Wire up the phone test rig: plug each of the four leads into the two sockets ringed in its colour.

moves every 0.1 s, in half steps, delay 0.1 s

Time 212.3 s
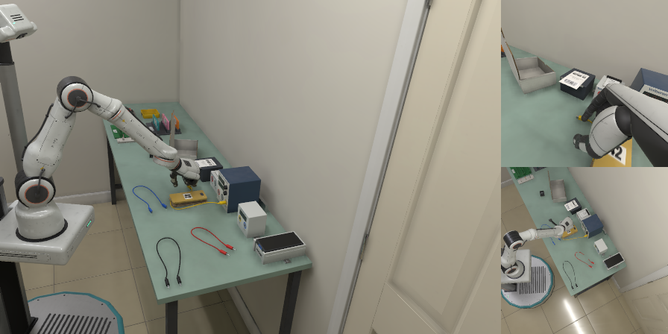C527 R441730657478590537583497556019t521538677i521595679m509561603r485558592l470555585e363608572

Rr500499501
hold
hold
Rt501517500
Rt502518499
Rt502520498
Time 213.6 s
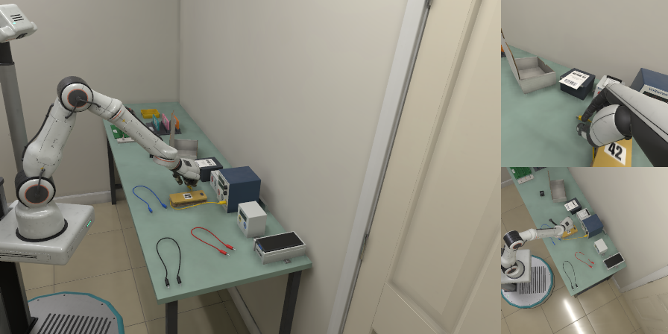C527 R441730657478590537582497556000t524564674i522594678m509562605r485557594l470555585e363608572

R521506510502496499500
R531514518501494497500
R533518521501492497500
R521522513
R509522503
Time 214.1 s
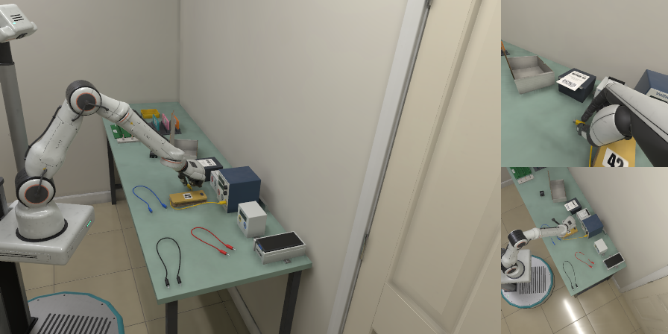C527 R447734661477591535580496560000t524564674i522594678m509562605r485557594l470555585e369612575

R500516500
R499514498
hold
R498502497500500500500
hold
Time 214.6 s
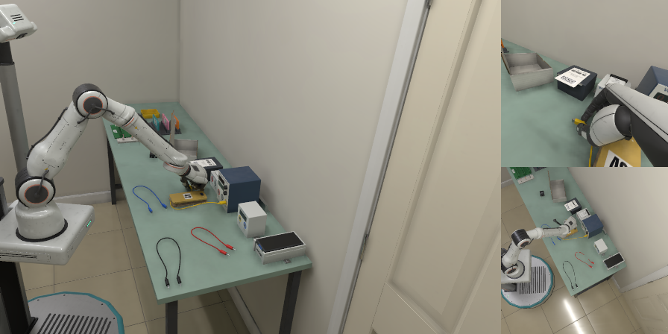C527 R448738661478591536579496561000t524564674i522593677m509562605r485557594l470555585e373614577

hold
Rt502511495
hold
Rt502513494
Rt502516492
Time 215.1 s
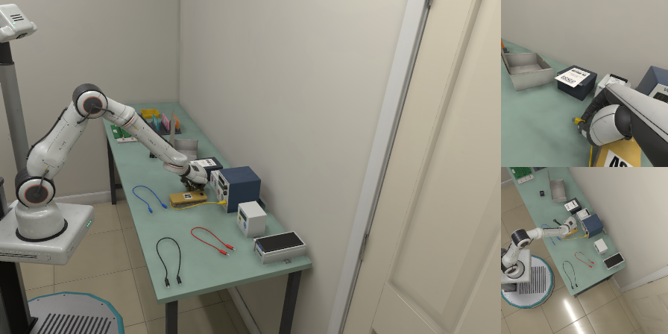C527 R448738661478591536579496561000t525569672i522594678m509562605r485557594l470555585e373615577

Rt503520490
Rt503521489i500498500
Rt501519490
Rt499514494
Rt497508497
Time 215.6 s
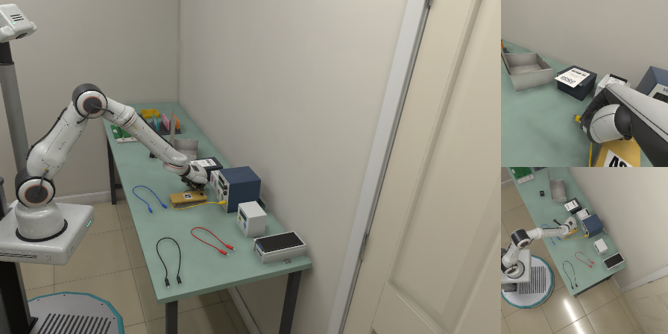C527 R448738661478591536579495561000t527580667i521601679m509562605r485557594l470555585e373614577

Rt496501500
Rt494494503
Rt494489504
Rt494487504
Rt495489502
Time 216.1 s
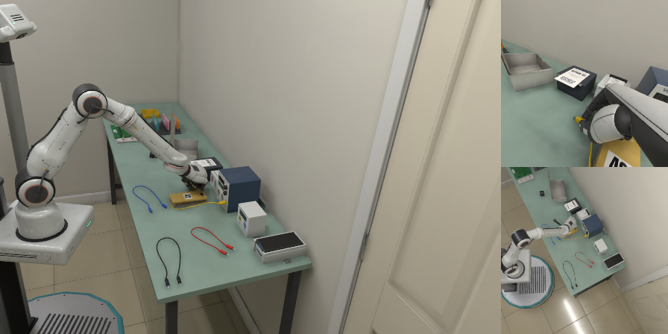C527 R449738661478591536579495560000t522571672i521598678m509562605r485557594l470555585e373614577

Rt499495500
Rt505507497
Rt507511496
Rt501491505i500496500
R494498499t498485505i500496499
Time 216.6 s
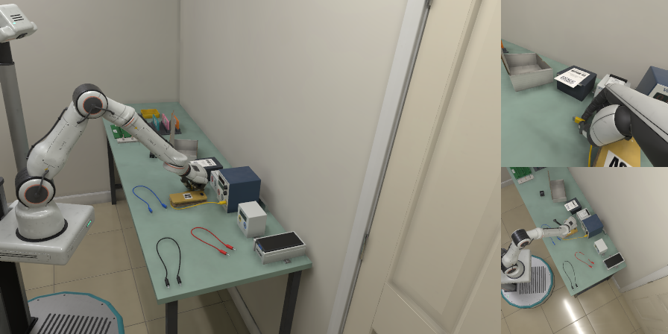C527 R449738661478591536579495560000t524570671i522596678m509562605r485557594l470555585e373614577

R494494499t498501499i502482495m500500497r500500497l500501498
R496490498t503525489i505468489m500499495r500500496l501500496
R499488498t504534484i506465486r500500496l501501496
R499490498t503524489i504476491m500500495r500500496l502501496
R499492498t502516494i501482494m500500495r500501496l501501496
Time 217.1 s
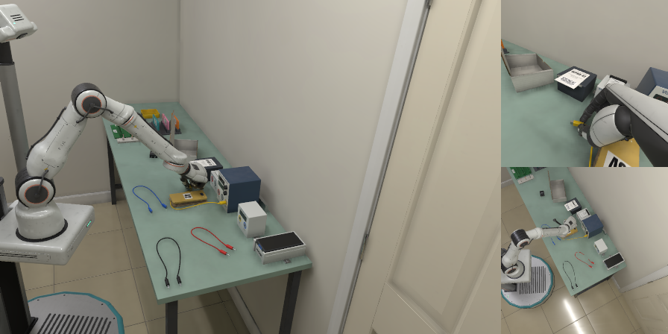C527 R448736661477591536579496561000t522564674i527587677m509561600r486557589l470556581e372614576

R499492498t501509497i497488496r500501496
Rm500500496r500501496l500501497
Rt503510496m500500496r500501496l500501497
R496498498
Rt503511496m500500496r500501496l500501497
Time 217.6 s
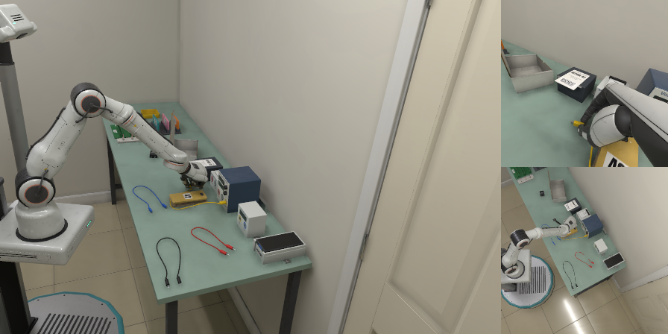C527 R448735661477591536579496561000t521562674i522587676m510562593r486558583l470558575e371613576

hold
R499498498m500501497r500502498l500501498
hold
Rm499502499r499502499l500501499
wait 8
R499496498
hold
hold
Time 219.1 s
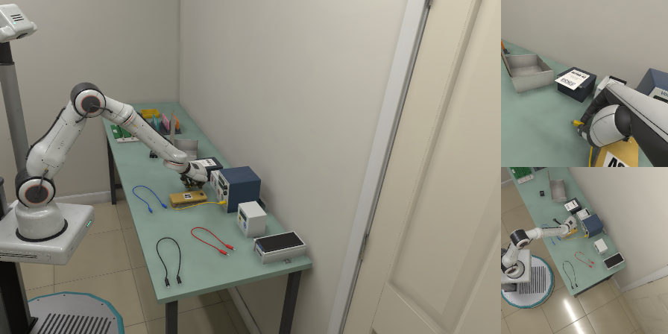C527 R448735661477591536579496561000t522562674i522587676m509564589r485561579l469560572e371613576

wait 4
R493490497
R488484493
R486478493
R484476491
R487482495
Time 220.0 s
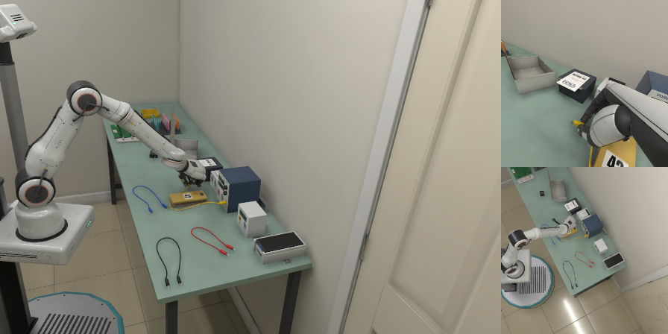C527 R446732660477591536580496560000t522562674i522587676m509564589r485561579l469560572e369612575

R491488497
R493494497t502511496
R498496497
hold
hold
hold
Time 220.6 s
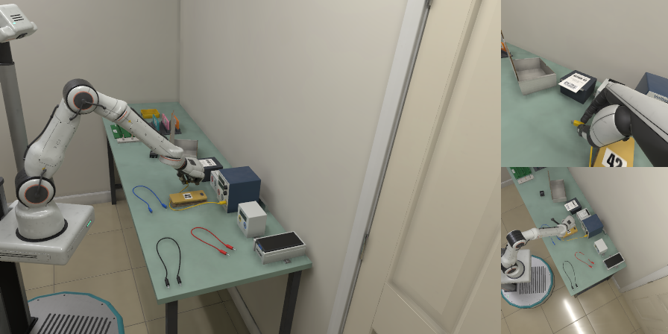C527 R445730660477591536579496561000t522562674i522587676m509564589r485561579l469560572e366610574

R497496499
R495494503500504500500
R492490506500510500500
R488486508500516500500
R487482509501520502500
R482480510501524502500t502515495i503483495
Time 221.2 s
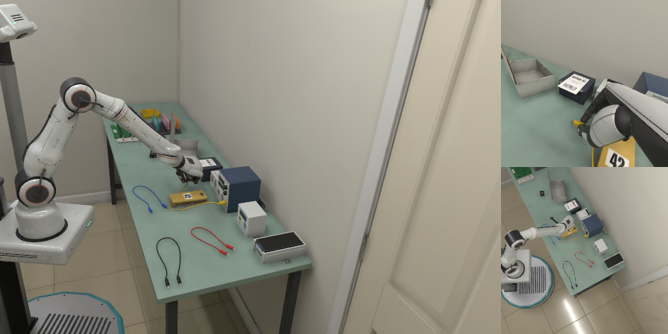C527 R444729661480590537584496555000t522562674i522587676m509564589r485561579l469560572e364609574

R477480506501528502500t503519492i504480493
R471480503501532502500t503522490i504476491
R469480497501534502500t504526488i505472489
R463480489499536503500t504529486i505468486
R459484479501538504500t504530485i505467485
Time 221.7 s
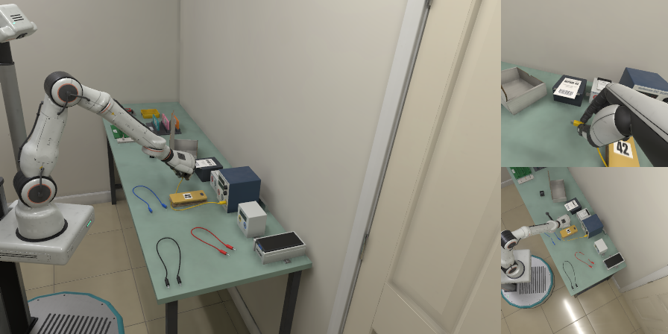C527 R438723663489589544595497530000t522563674i523587677m509564589r485561579l469560572e352604571

R454488471499538506500t505530485
R451494463499538506500
R451498456499538506500
R449502450497536507500
R450504447496534505500
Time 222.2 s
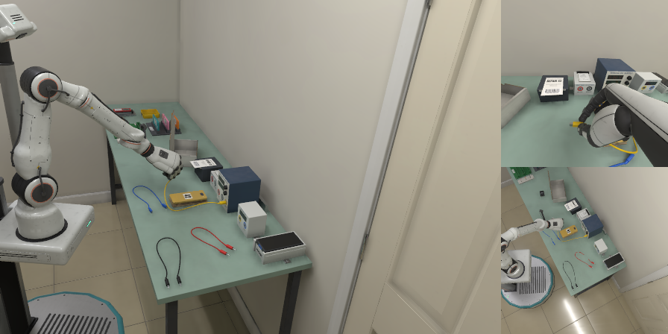C527 R427720655502589546600501493000t522564674i528587677m509564589r485561579l469560572e339600564

R453504448496530505500
R455504448497528507500
R460504452496524505500t507529486i501466485
R468506459496520505500
R476504468496514505500
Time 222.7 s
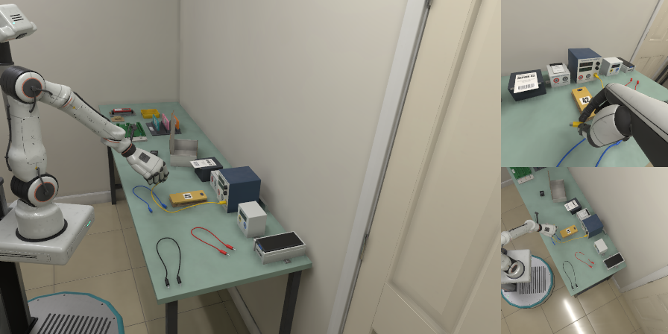C527 R415720641512589543593505464000t521564674i525587677m509564589r485561579l468560572e330598555

R484502477498508504500i506467486
R491500487498504501500
Rt506526488i504471488r500501499
Rt504520491i496476490m500500499
R502500499t505513495i495483493r500501498l500500499
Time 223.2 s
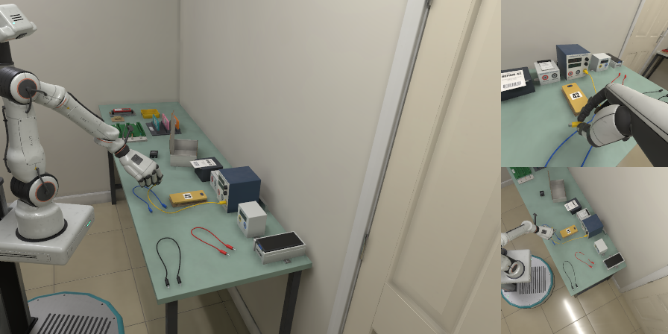C527 R411721636514590541590506457000t523564674i530586677m509564589r485561579l468560572e328598552

Rt506510497i500488496r500501499
Rl501500500
Rt504512496r500500501
Rt503514495m500500501
R501500497
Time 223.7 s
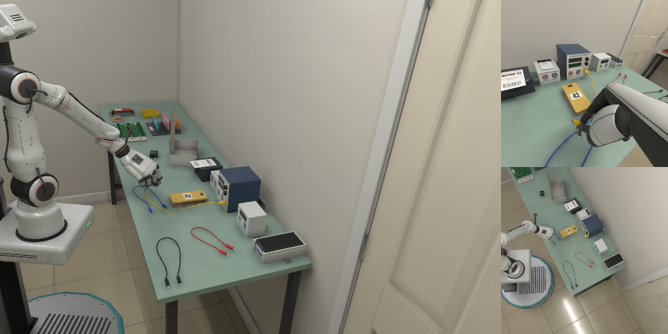C527 R411721636513590541590506457000t524561675i522586676m509564588r486562578l469560571e328598552

hold
hold
hold
R508492494500504500500
R520484491500510500500
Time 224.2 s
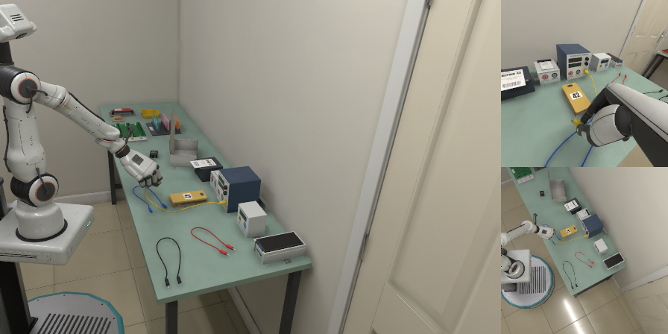C527 R411721636513590540590506457000t524562675i522587677m509564589r486561579l469560572e328598553

R538472484499518498500
R552462477498526497500
R565456471497532495500t502514494i502485495
R572452468497534495500t503518493i503481494
R576456463495536496500t503522491i504477492
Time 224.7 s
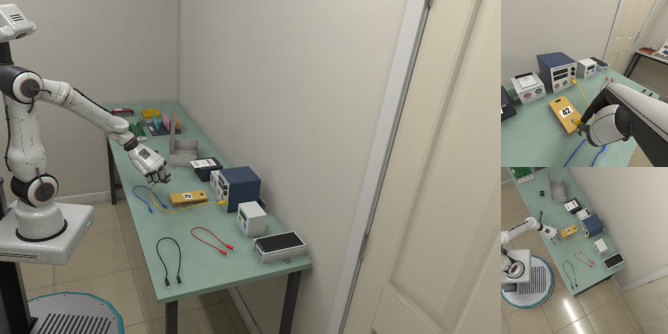C527 R425712630524591535578503438000t523562675i522587677m509564589r486561579l469560572e330598554

R579460456495536496500t504526489i505473490
R581470452496532498500t504529486i505470487
R585476447497532499500t505532484i506466485
R585484443496532501500
R583492441496530501500t504532484
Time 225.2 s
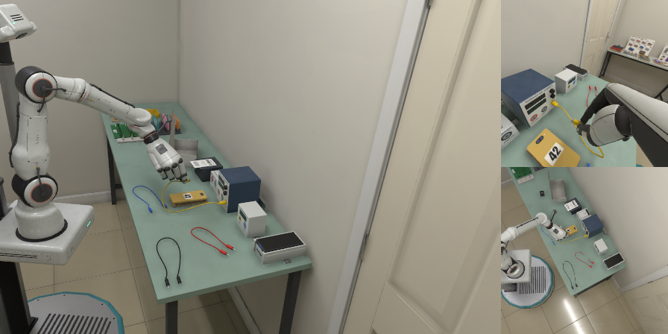C527 R448703617533592524556501417000t523563675i522586677m509564589r486561579l469560572e337599562

R581514441495528503500
R575536442495526503500
R565556446492522503500
R554568451492518503500
R547578459493516504500
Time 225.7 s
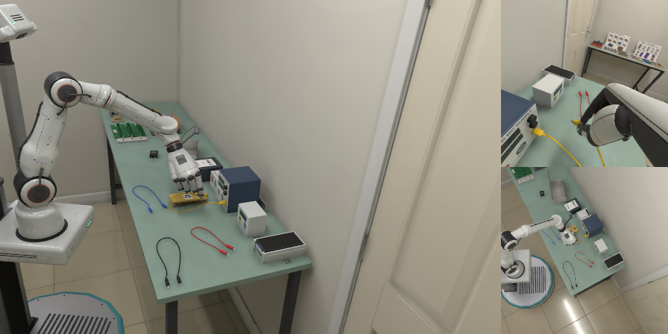C527 R467712602532594511535499406000t523563675i522586677m509564589r486561579l469560572e354604571

R540580463494514506500
R526574475494510509500
R513568487496506508500
R504556495496502505500
R501542497498500504500
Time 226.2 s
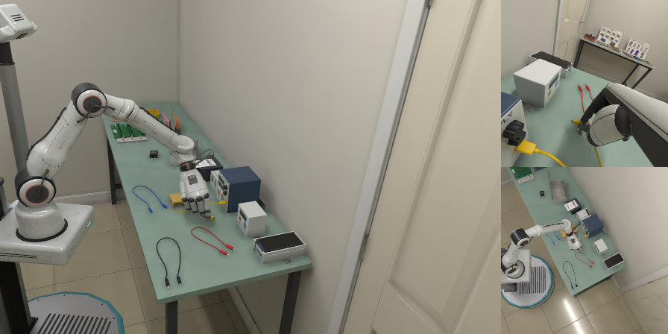C527 R475732595525597504526497404000t523563675i522586677m509564589r486561579l469560572e371614578

R499524498
R497514499t502526488i505471489r499500499
R496510498t502519492i504478492m500501499r499501499
Rt502521491i504476491
Rt502525489i505473489
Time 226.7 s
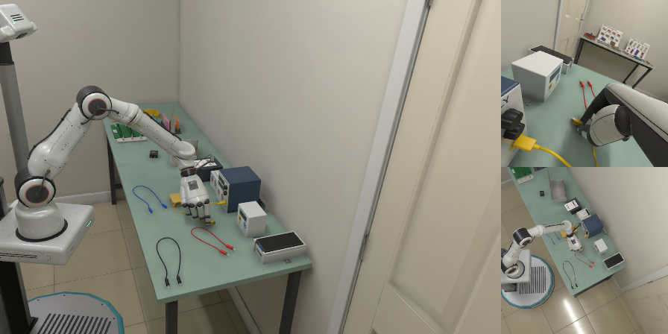C527 R475737594525597503526497404000t523563675i522587677m509564588r485562579l469560572e375617580

R499504498t503529486i506469487m500500501
Rt503530485i506467486l502497503
hold
Rt502529486l502498503
Rl502498503
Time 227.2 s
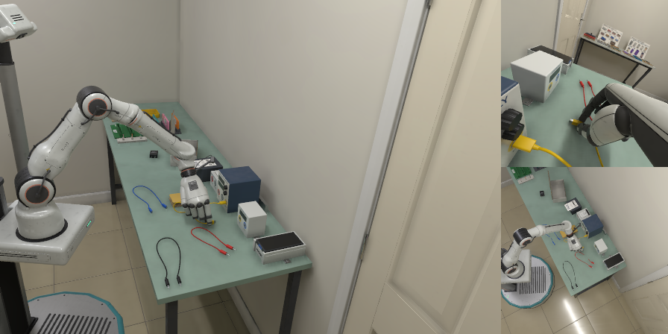C527 R476737594525597503526497404000t524564674i527587677m509565589r485562579l469557574e375617580

Rt503529486r500499500l502498503
Rl502498503
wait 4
R497490499
R497478499501500502500
R501470494509498503500
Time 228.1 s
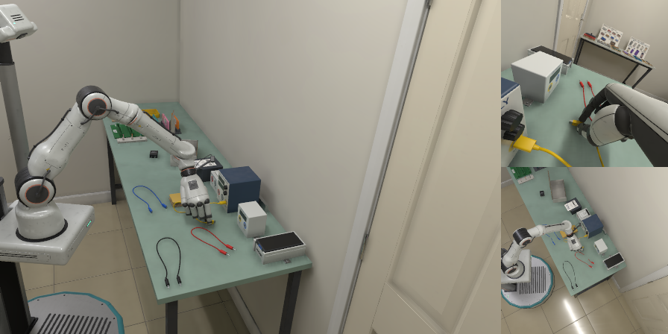C527 R475736595524597503526497404000t523564674i527586677m509565589r486561580l470555576e374617580

R504466488518496505500
R507468481524496508500
R508472480531494510500
R509476477534494511500
R509476477536494510500
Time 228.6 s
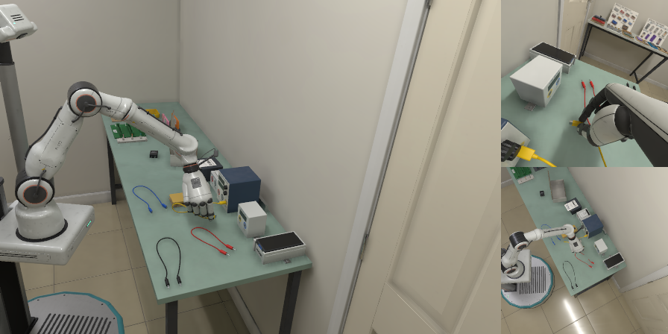C527 R477729592517595524529519406000t523564674i527586677m509565589r486561580l470555576e370612572

R510480479535494513500
R512482478534494511500
R513484477534494511500
R513486477537494511500
R514490478535496513500
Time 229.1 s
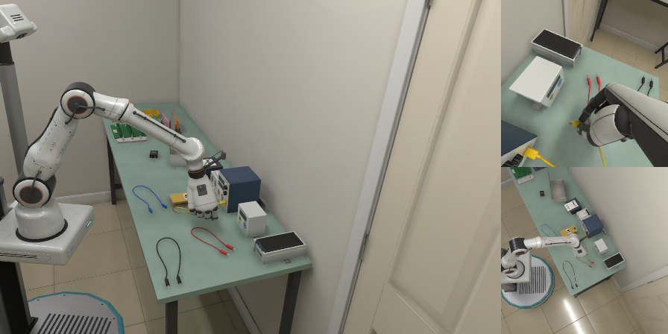C527 R480724588505584554530550419000t523564674i527586677m509565589r486561580l470555576e370609562

R515494480535496513500
R518496480535494513500
R519500482534494511500
R522504483535494513500
R523508484535494513500
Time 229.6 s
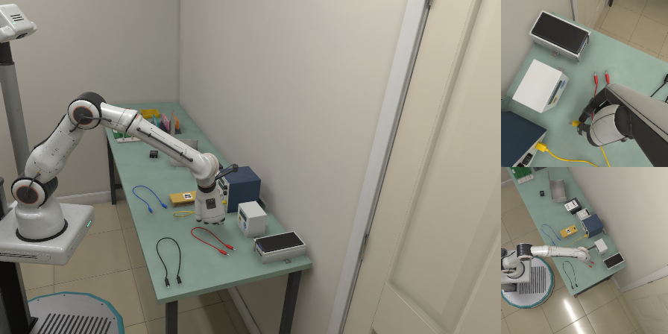C527 R484722585493563578526576441000t523564674i527586677m509565589r486561580l470555576e379615554

R523512484533496514500
R523512487533496514500
R523512487532496512500
R519510489528496510500
R513508491523498509500
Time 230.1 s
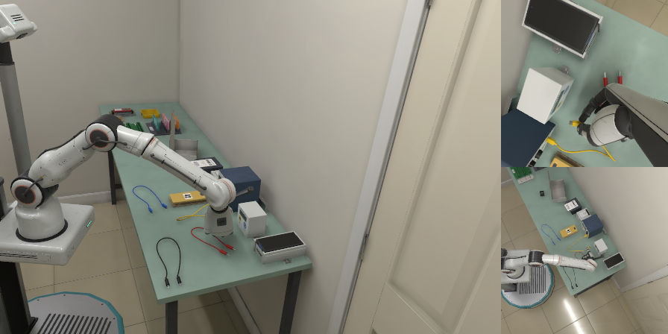C527 R490724582483535592518593468000t523564674i527586677m509565589r486561580l470555576e395629545

R510506493516498506500
R507504496511498505500
R503502498507500503500
R500500500
R500498500502500499500
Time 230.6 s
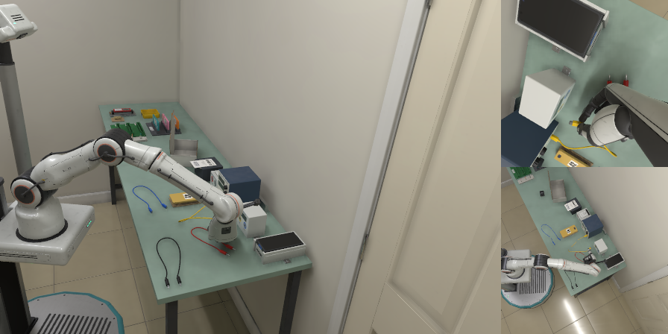C527 R493725581480523595514597479000t523564674i527586677m509565589r486561580l470555576e402639541

hold
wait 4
R496498501
hold
hold
hold
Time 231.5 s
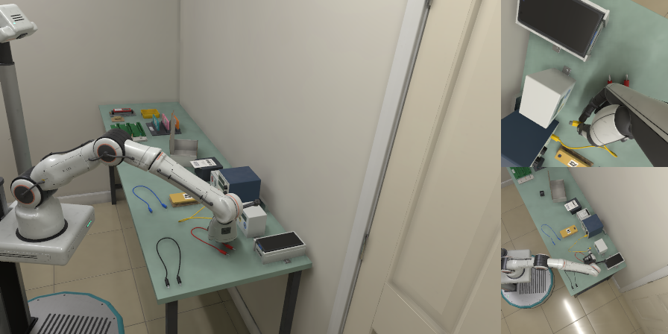C527 R493725582480523595514597480000t523564674i527586677m509565589r486561580l470555576e402639541

R500500500499502503500
R501502502498506508500
R502506503498510516500
R505508504500514522500
R508510504500514522500
R507510503501514519500
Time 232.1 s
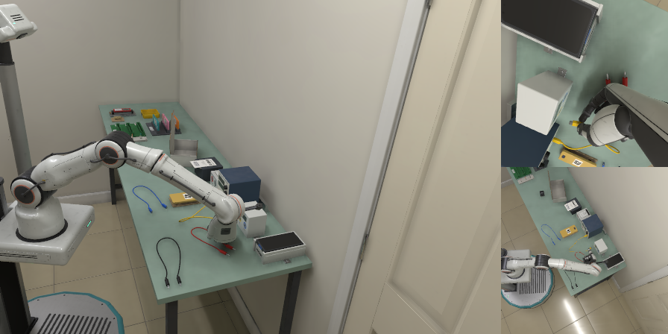C527 R494726582485522596501598478000t523564674i527586677m509565589r486561580l470555576e403641541

R505508504502512518500
R504506502502510513500
R503504501501506509500
R500500500501504504500
R500498500501502502500
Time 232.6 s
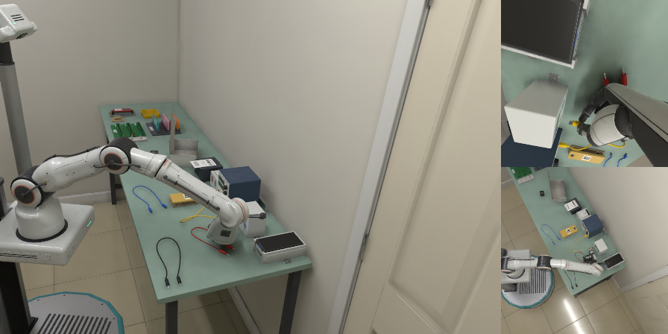C527 R496729583491519598485597480000t523564674i527586677m509565589r486561580l470555576e406646541

hold
hold
R497498499
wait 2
R504500502503502501500
R509500503506504501500
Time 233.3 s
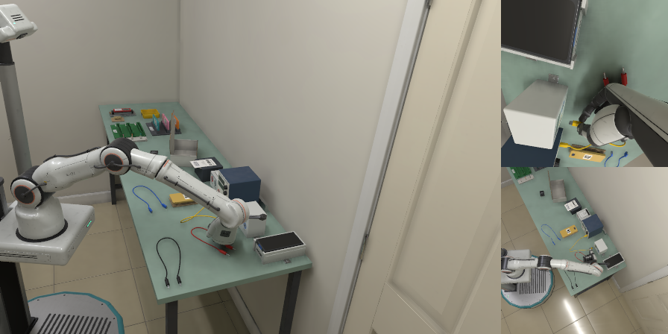C527 R497729583492519598484597480000t523564674i527586677m509565589r486561580l470555576e406646541

R515500504
R516498506
R514498507
R511500505
R508498504
